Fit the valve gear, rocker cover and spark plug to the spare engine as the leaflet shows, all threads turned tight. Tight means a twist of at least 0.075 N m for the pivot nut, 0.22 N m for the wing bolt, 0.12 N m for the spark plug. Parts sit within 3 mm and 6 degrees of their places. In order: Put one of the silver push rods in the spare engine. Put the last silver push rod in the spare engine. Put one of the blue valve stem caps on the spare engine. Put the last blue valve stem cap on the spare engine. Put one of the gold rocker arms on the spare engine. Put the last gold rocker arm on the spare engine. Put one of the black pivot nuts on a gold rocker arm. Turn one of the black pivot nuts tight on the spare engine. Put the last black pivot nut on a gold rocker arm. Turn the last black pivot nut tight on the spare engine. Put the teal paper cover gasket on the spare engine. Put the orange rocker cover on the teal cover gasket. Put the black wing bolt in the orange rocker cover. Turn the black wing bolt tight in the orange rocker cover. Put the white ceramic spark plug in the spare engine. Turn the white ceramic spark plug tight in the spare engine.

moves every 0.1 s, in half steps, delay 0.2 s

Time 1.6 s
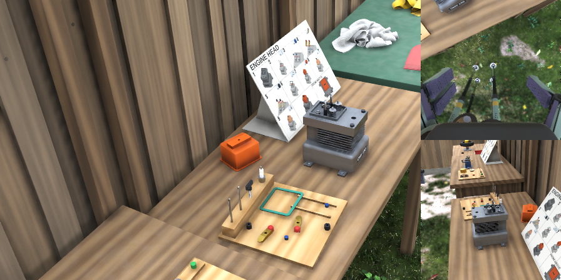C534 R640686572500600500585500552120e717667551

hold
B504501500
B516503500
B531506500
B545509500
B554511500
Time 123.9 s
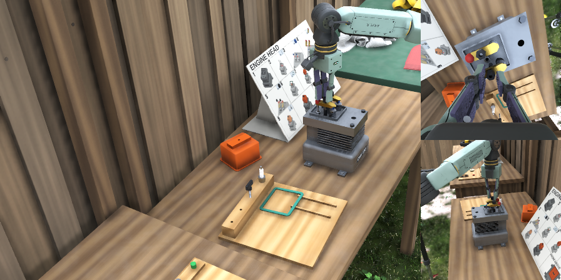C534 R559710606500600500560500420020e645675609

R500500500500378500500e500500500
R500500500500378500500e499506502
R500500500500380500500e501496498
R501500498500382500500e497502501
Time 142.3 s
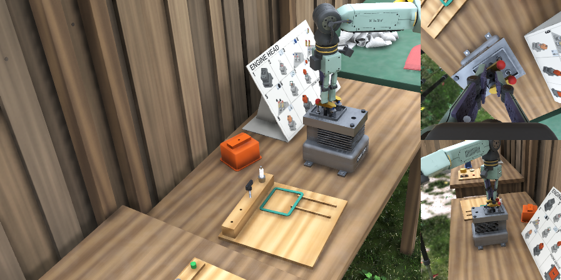C534 R560711606500600500468500595015e649663603

R500500500500502500510
R500500500500502500508
hold
hold
hold
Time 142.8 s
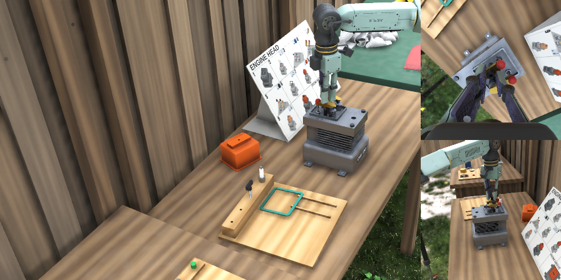C534 R560711606500600500469500595020e649663603

hold
R500486500500498500540
R499474497500492500540
R494470487500468500540
R488480476501440498540e480516514
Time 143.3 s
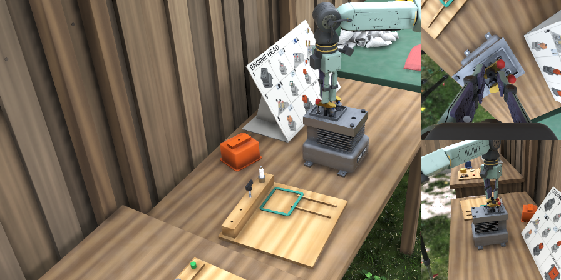C534 R560709606500600500469500595024e649663603

R481492465501412498540e470530523
R477502459501396498540e464538527
R476508456501390498540e462540526
R476514456503390499540e458542525
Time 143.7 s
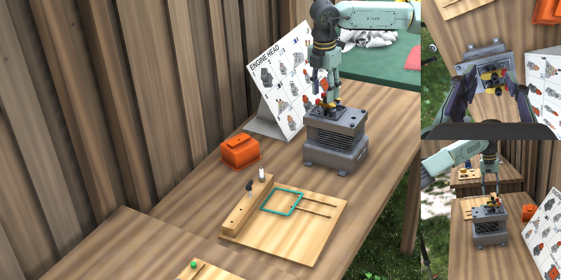C534 R557706601501600501428500569056e645665605

R474518456502390501540
R474520458500390500540e469518509
R474520458502388501533e467514507
R474522458502386501500e471508504
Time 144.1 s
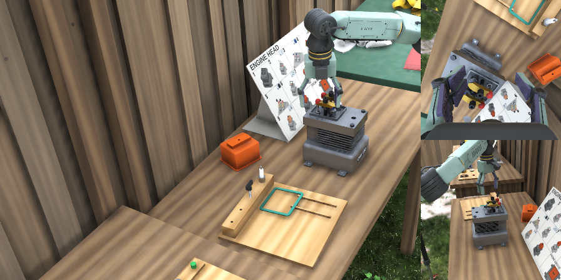C534 R551709592500600502400500497092e637674610

R472524457502386501500e468512505
R472526461502388501500e467518507
R470526461499388502500e468514505
R470528461499388502500e466522506
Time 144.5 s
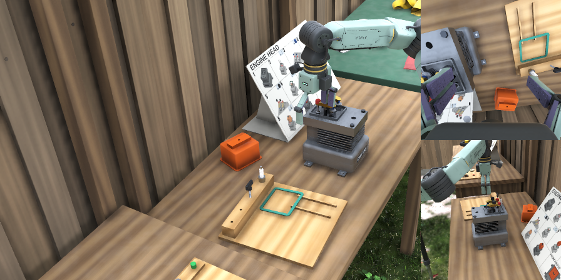C534 R546713583498600503433500425120e630676611

R470530461499390502500e464520503
R469532462499390502500e464520503
R468532462499388502500e457530505
R468534462499390504500e459524501
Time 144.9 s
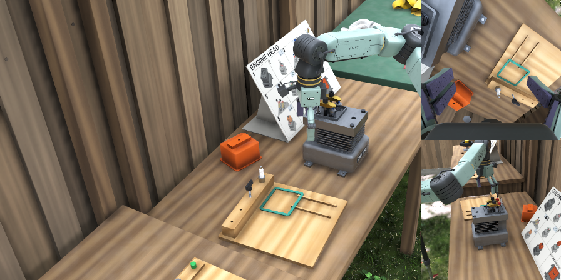C534 R539720575496600499508500400120e623680612

R467538464499386504500e458522499
R468538466499388502500e452526496
R465540463497388501500e441544497
R464544465497388501500e439540491
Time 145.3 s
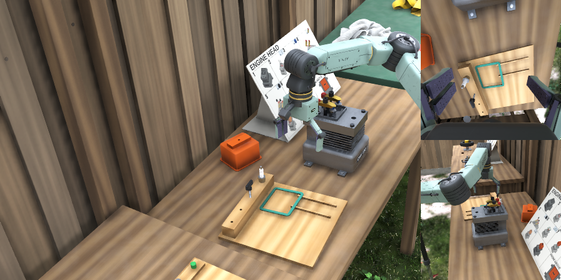C534 R533727567496600495577500436120e614685612

R464548465497386501500e447520488
R464552467499388502500e447520486
R464558467499388502500
R465564469498392499500
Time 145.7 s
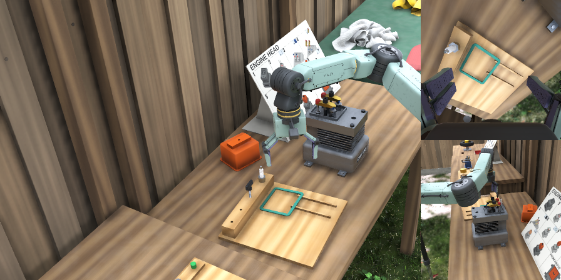C534 R525736560502600493599499512120e602692611

R468572473498404499500
R474572479500424500500
R484562485499450502500
R491544495499476502500
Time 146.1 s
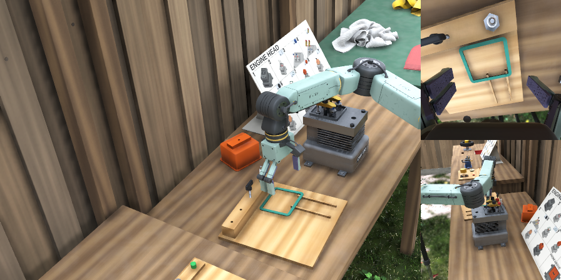C534 R518750554507600494567500574120e590700607

R498522499
hold
hold
hold
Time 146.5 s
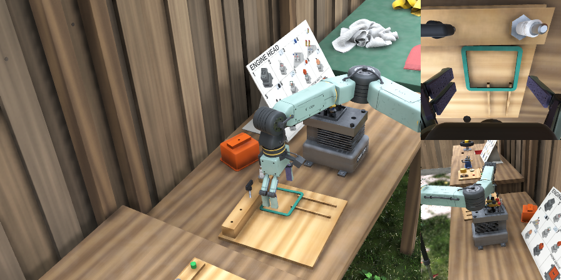C534 R517758552507600495553500585120e587705606

Re502490501
Re501462498
Re503442497
Re504436495
Re502452494
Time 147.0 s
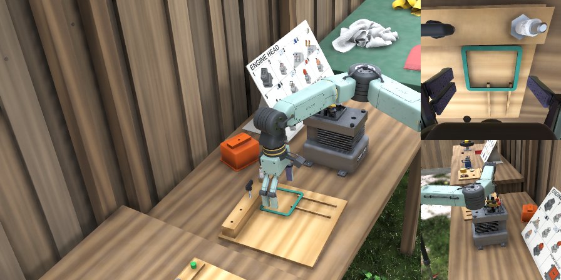C534 R517758552507600495553500585120e587702606

hold
hold
hold
R502510501
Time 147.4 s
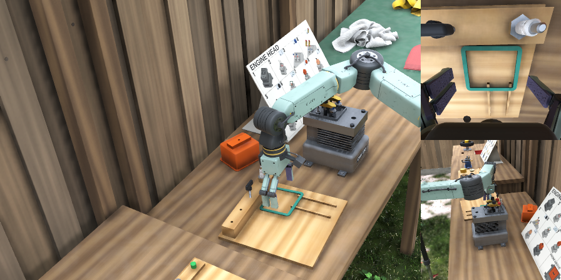C534 R517758552507600495553500584120e588692605

R502522501
R502528501
R500528500
R500526500
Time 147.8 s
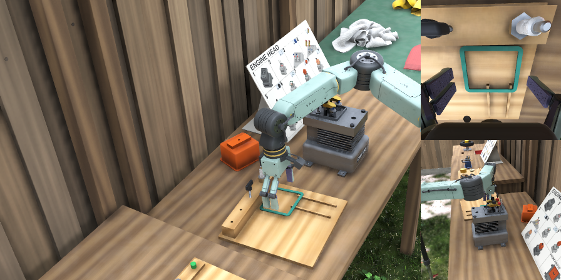C534 R517760553507600495553500584120e588693605

R500522500
R500514500
hold
hold
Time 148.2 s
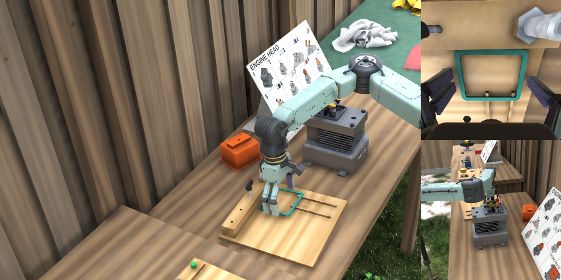C534 R517765553507600495554500584120e588696605

hold
R500498500500500500488
hold
R500500500
hold
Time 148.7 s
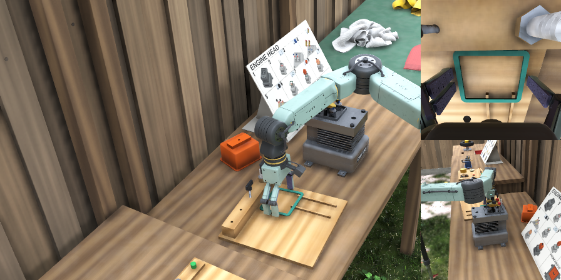C534 R517766553507600495553500584119e587696605

hold
hold
R501494503500500500496
R503480503500502500500
R510454513500510500500
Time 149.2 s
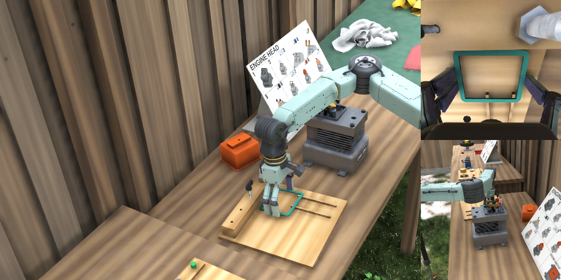C534 R517766553507600495553500584112e587696605

R523430528502524501500
R535410548502538501500
R544400558502546501500
R549398562502550501500
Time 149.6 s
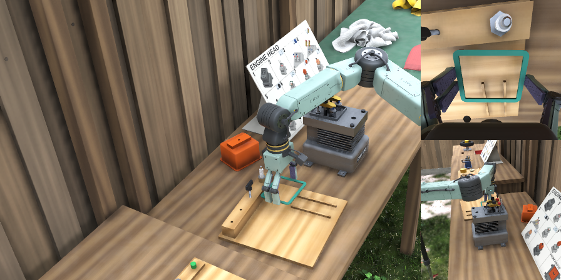C534 R520755557506600495563500578112e592692607

R550398564502552501500
R551400567502554501500
R552400570502556501500
R555404573503558499500
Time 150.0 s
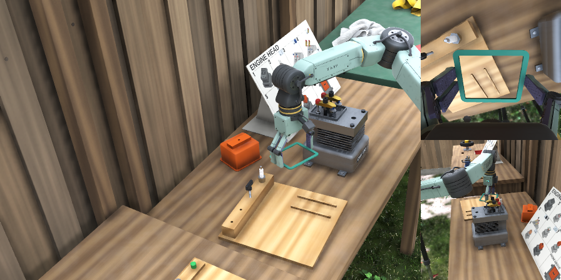C534 R530734570502600495586501550112e609680610

R557410574503558499500e575462490
R560414579503562499500e571478493
R564420585503568499500e573476488
R564440585503568497500
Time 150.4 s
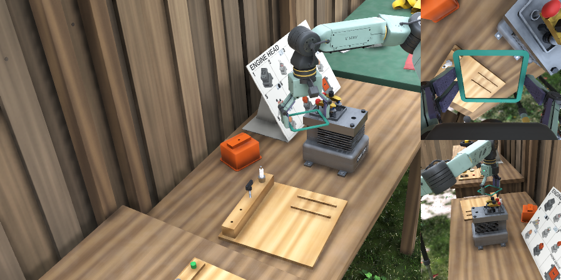C534 R542714585500600496599501511112e626670609

R564462583505566498500
R555496573505558498500
R543532560503546499500
R533564543501534498500
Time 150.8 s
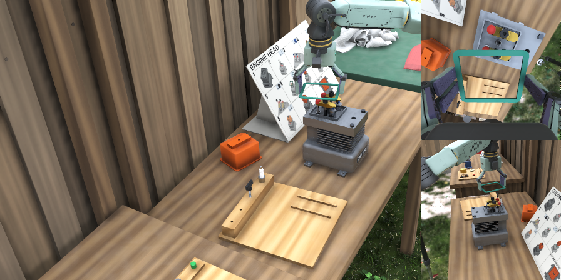C534 R555703602499600499593500463112e642665605

R521590528501522498500
R511588515503512499500
R504566506
R502534501
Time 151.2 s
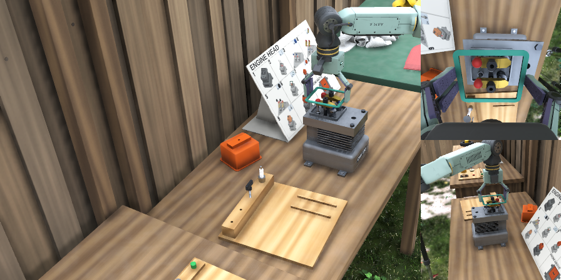C534 R562717610500600499582499443112e650669605

R500516500
hold
hold
hold
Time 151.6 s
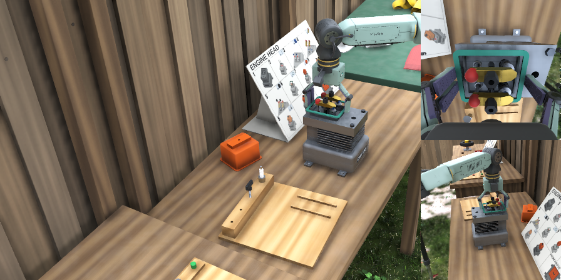C534 R562724611500600500582500443112e652672607

R500504500
R501510498
R501512498500502500500
R502510501
R502510501
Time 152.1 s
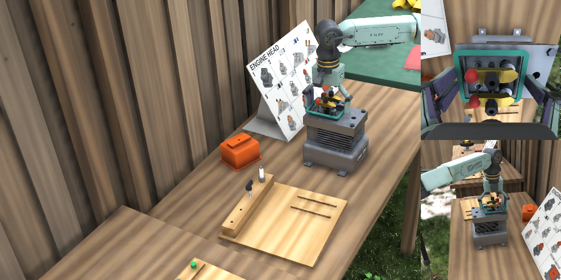C534 R562725610500600500582500443112e652673607

R500510500
R500510500
R500506500
hold
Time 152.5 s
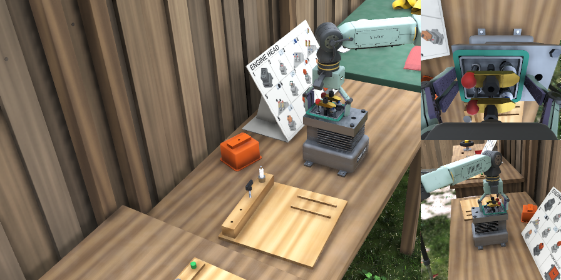C534 R562727611500600500581500442112e652674607

hold
R500500500500500500510
R500500500500500500507
hold
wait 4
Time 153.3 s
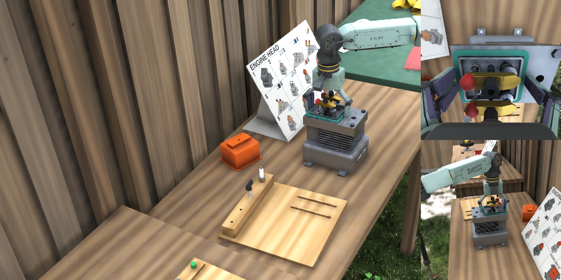C534 R562728610500600500581500442112e652674607

hold
hold
R500496500
R500490500
hold
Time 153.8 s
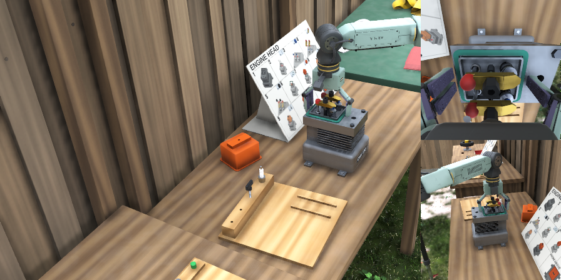C534 R562728610500600500581500442119e652674607

hold
R500500500
hold
R500498500500500500460
R500486500500500500460
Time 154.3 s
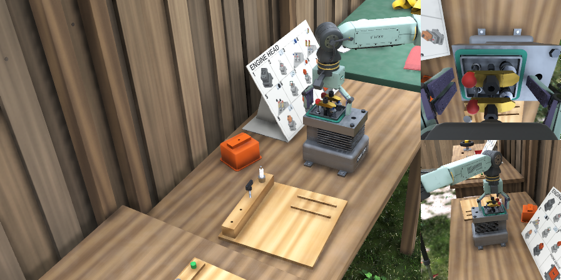C534 R562727611500600500581500442119e652674607

R498470499500500500460
R489442500500500500460
R478420502500502500460
R458416503500506500460
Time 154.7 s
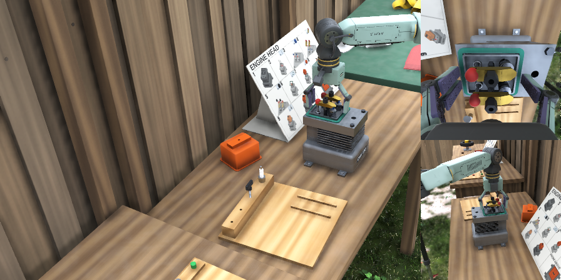C534 R562723610500600500581500442100e652672607

R438428504500510500460e427486506
R414454507500512500466e405500513
R396480509500514500500
R385506509500516500500
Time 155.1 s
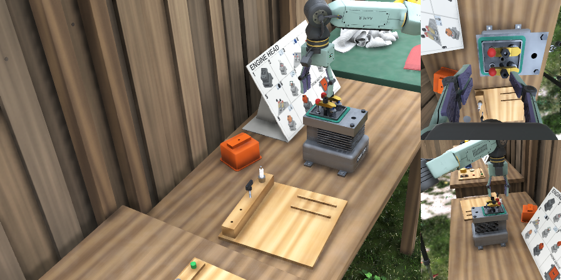C534 R552706611500600500578500438064e642666606

R381526508502516501500
R382544510502516501500
R385556509501516503500
R391564509501516503500
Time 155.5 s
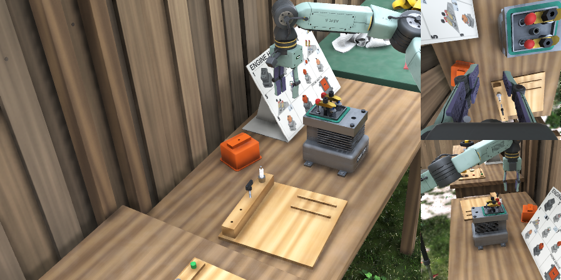C534 R528708613501600500571499430044e619667607

R396572509502514501500
R400582509502514501500
R409586508501512503500
R422590508501510503500
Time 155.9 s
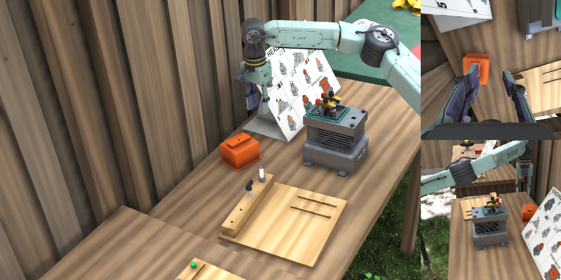C534 R506721615501600499564499423044e596674604

R440584507502508501500
R464566503504506501500
R484544502
R495522502
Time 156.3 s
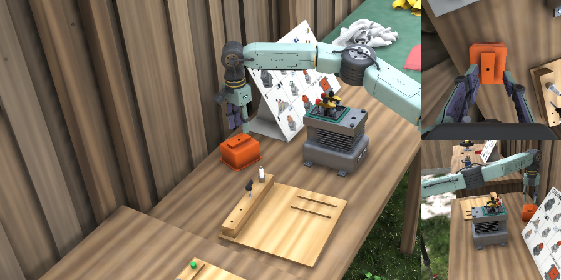C534 R492738616501600499558499419044e580684599

R497510501
hold
hold
R502508501
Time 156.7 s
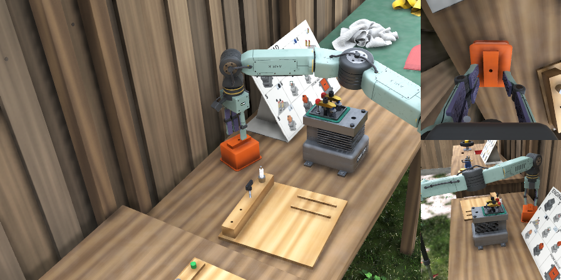C534 R490742616500600500557500418044e579687598

R502516501
R501524503
R499526502
R500524500
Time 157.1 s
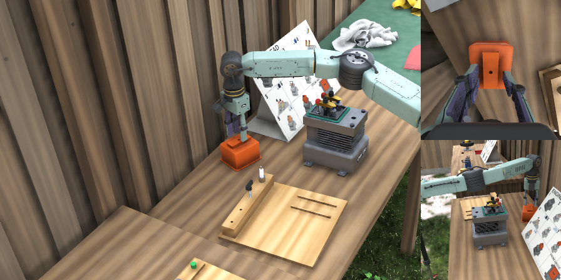C534 R491744616500600500557500418044e579688599

R500516500
R500508500
hold
hold
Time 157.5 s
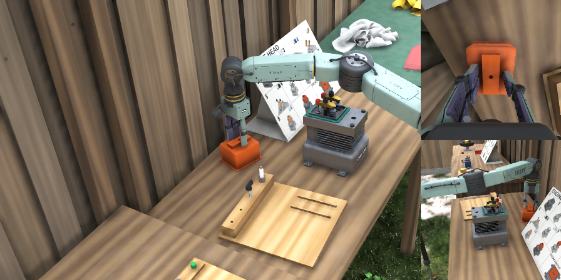C534 R491749617500600501557500418044e579690599

R500500500498500499460
R500500500498500499460
R500500500500500500460
R500500500500500500463
R500500500
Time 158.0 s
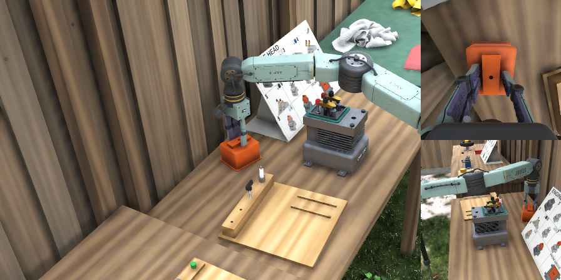C534 R491749617500600500557500418036e579690599

hold
R500498500
R500486500
R503468499
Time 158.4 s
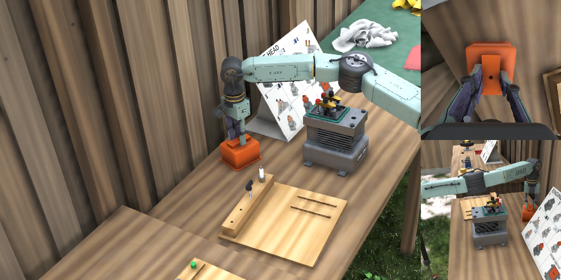C534 R491749617500600500557500418030e579690599

R506438500500504500500
R515410501500508500500
R528392505500514500500
R543388506500520500500
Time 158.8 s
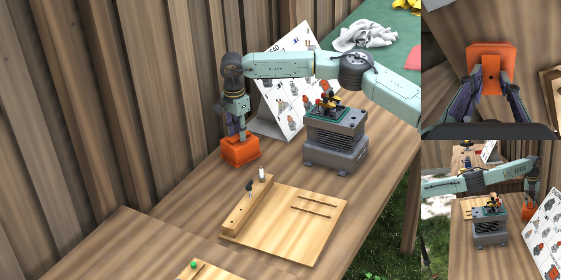C534 R491743616500600500557499418030e579688599

R557392507500526500500
R568396507500532500500
R580402505500538500500
R587412503500542500500
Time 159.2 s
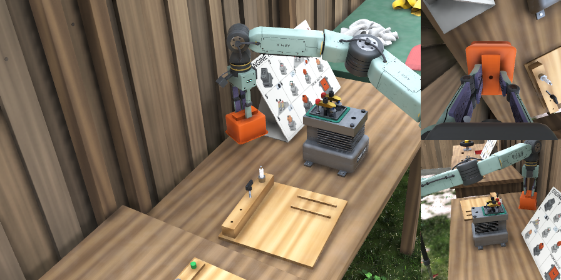C534 R499721618500600500545500411030e586676599

R596420501498548499500
R604426497498552499500e591458509
R605436494499552497500e593472508
R609444491499554497500e597476505
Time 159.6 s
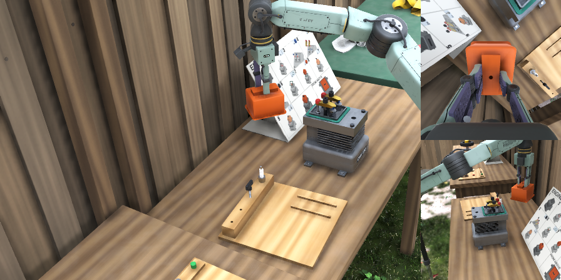C534 R517702618499600500516500401030e603664602

R613454484498556499500e600488507
R615462480498556499500e605490500
R612476477498556499500
R599492476499550497500e596496490
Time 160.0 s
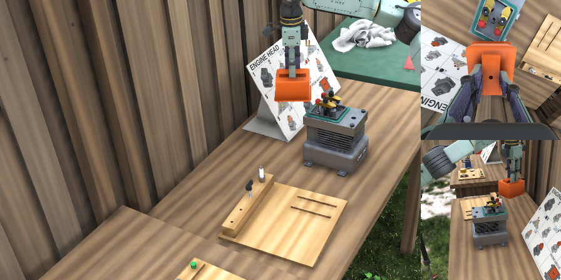C534 R539690616499600500478500402030e623659603

R573514479499536497500e569520503
R548534486498524499500e550530511
R522556493498512499500
R507570498
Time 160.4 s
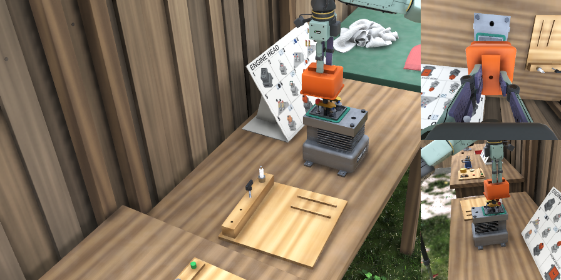C534 R559688611500600501447500415030e643659602

R500564500
R500542500
R501518498
hold
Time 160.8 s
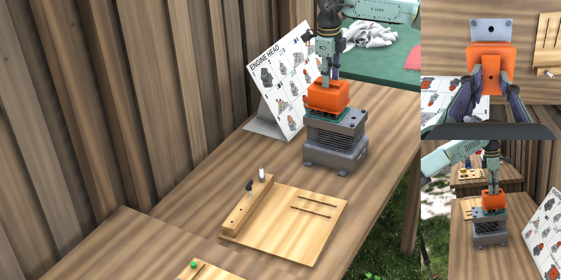C534 R562701610500600500442500418030e648665604

R500500500
hold
hold
R500504500
R500510500
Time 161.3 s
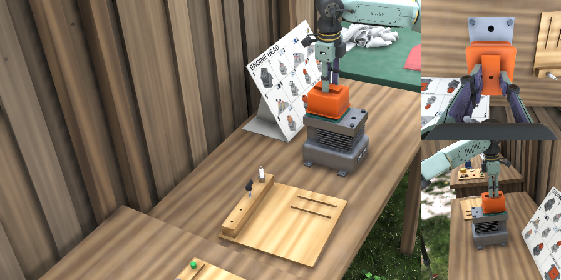C534 R562704610500600500442500418030e649667605

R500512500
R500510500
R500508500
R500506500
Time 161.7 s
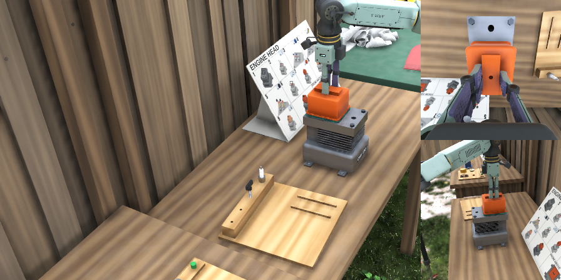C534 R562706610500600500442500418030e649667605

hold
hold
R500502500500500500512
hold
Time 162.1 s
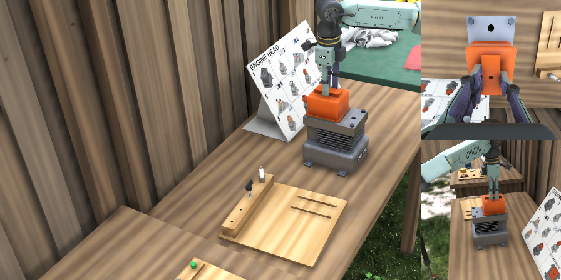C534 R562707610500600500442500418030e649668605

hold
hold
R500498500
R500492500
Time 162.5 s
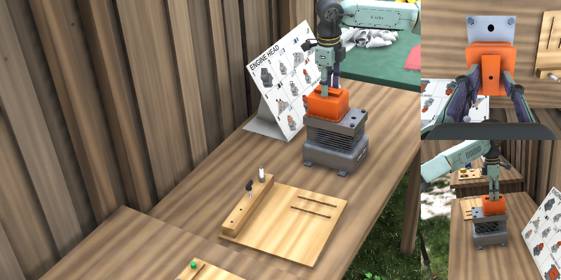C534 R562707610500600500442500418042e649668605

R500486500
R501482498
R500482500
hold
